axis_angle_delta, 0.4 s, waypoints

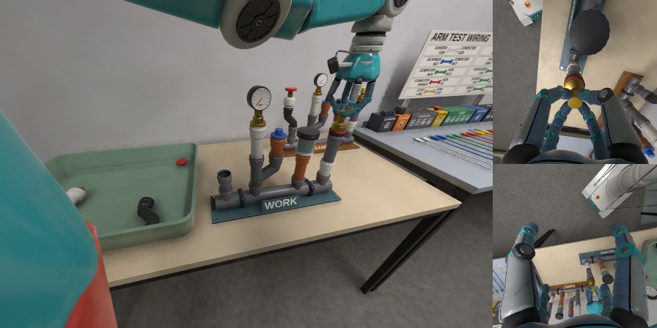R 487 -99 459, 0 0 -100, 0 100 0, 126, tips 0 -73 123, 72 0 123, 0 72 123, -72 0 123. L 628 169 279, 2 2 -100, -43 90 1, 15, tips 0 14 122, 14 0 122, 0 -14 122, -15 0 122. Base. Head 43 33. Camera 141 60 399, 61 57 -55, 68 -73 0

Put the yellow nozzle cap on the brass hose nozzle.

right position: 0.0 0.0 0.0; thumb: 0.0 0.0 0.0; index: 0.0 0.0 0.0; middle: 0.0 0.0 0.0; ring: 0.0 0.0 0.0
left position: 0.0 0.0 0.0; rotation: 0.50 0.86 0.07 0.3; gripper: 2.1; thumb: 0.0 0.4 0.1; index: 0.3 0.0 0.1; middle: 0.0 -0.3 0.1; ring: -0.3 0.0 0.1
base: 0.0 0.0 0.0
